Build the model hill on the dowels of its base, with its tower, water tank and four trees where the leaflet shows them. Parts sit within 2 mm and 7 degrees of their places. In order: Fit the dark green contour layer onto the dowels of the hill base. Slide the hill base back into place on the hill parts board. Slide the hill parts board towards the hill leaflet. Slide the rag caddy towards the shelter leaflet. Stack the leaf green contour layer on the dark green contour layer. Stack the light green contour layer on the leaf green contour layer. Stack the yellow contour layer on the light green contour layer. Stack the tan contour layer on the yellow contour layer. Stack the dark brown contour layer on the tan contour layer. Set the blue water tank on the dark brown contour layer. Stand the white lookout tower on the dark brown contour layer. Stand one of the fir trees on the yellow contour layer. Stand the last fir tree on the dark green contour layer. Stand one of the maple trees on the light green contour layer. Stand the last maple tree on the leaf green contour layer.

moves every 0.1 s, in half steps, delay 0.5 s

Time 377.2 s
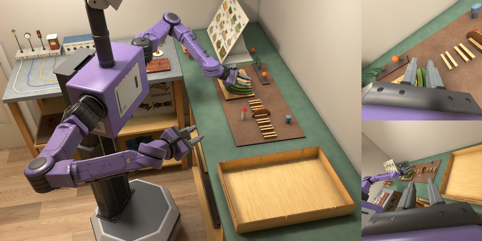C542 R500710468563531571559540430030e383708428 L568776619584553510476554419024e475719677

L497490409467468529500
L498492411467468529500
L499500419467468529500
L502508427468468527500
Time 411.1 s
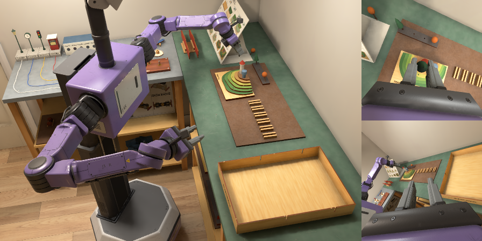C542 R500710468563531571559540430030e383707428 L558759657550586511529495404024e454725684

L495528496503506499500
hold
hold
hold
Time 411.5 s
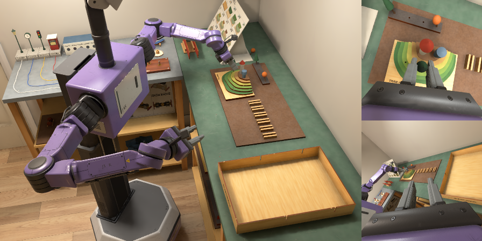C542 R500710468563531571559540430030e383707428 L552776653552585510520499402024e448727685

hold
L500502500
L500506500501502503500
L500510500
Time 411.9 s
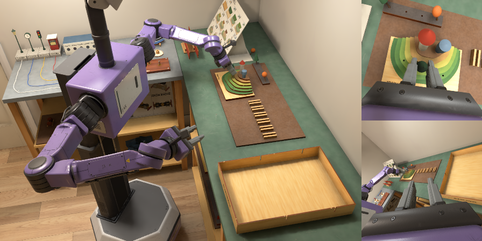C542 R500710468563531571559540430030e383707428 L551779653552585509517500401024e447727685

L500512500
L500512500
L500510500
L500508500
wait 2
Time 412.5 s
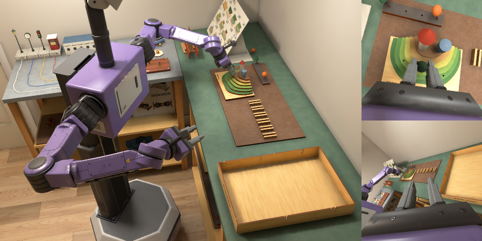C542 R500710468563531571559540430030e383707428 L551780653552585509517500401024e448727685

hold
hold
L500502500
L500506500
